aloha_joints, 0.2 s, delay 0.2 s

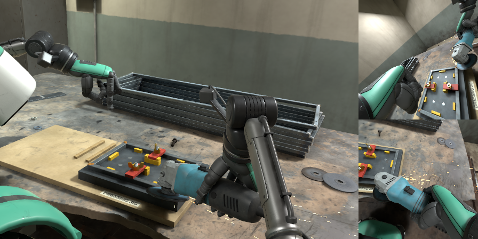R joints 92 70 -43 113 94 -99 60, 499 -247 129, -36 36 -86, 89 -14 -43, 27, tips 22 29 122, 19 78 124, 4 65 124, -12 64 120, -28 69 109. L joints 137 64 -90 114 99 -49 12, 582 112 215, 24 -24 -94, -69 64 -34, 0, tips 21 -44 80, 18 -45 124, 6 -44 74, -10 -40 66, -23 -38 60. Torso joints 74. Base. Camera 6 -509 500, 77 53 -35, 59 -80 7
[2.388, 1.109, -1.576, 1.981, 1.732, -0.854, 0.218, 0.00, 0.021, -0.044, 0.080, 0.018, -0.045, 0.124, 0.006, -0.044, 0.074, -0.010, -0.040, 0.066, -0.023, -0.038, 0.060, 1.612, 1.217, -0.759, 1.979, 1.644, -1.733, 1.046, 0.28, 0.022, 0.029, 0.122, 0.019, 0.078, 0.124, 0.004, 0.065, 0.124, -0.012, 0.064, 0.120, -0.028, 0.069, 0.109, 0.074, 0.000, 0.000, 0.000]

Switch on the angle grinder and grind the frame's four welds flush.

[2.389, 1.112, -1.576, 1.985, 1.732, -0.854, 0.219, 0.00, 0.021, -0.044, 0.080, 0.017, -0.047, 0.124, 0.006, -0.044, 0.074, -0.010, -0.040, 0.067, -0.023, -0.038, 0.060, 1.621, 1.211, -0.758, 1.976, 1.641, -1.747, 1.050, 0.13, 0.022, 0.064, 0.106, 0.020, 0.049, 0.117, 0.005, 0.057, 0.121, -0.012, 0.064, 0.120, -0.027, 0.068, 0.109, 0.075, 0.000, 0.000, 0.000]
